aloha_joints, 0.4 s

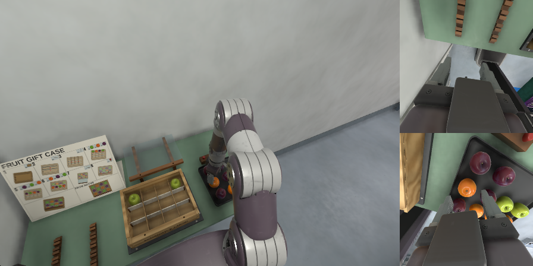R joints 15 38 34 93 2 14 -54, 413 -284 94, 1 1 -100, 58 -81 0, 69. L joints 50 10 46 108 -1 15 -49, 243 406 169, 0 0 -100, 0 -100 0, 70. Torso joints 807. Base. Camera 16 -33 884, 63 -28 -72, -40 -92 0
[0.872, 0.181, 0.808, 1.888, -0.011, 0.267, -0.862, 0.74, 0.270, 0.670, 0.585, 1.629, 0.044, 0.250, -0.934, 0.74, 0.807, 0.000, 0.000, 0.000]

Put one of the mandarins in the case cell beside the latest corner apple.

[0.871, 0.180, 0.808, 1.888, -0.014, 0.266, -0.858, 0.74, 0.278, 0.674, 0.582, 1.625, 0.015, 0.258, -0.912, 0.74, 0.807, 0.000, 0.000, 0.000]
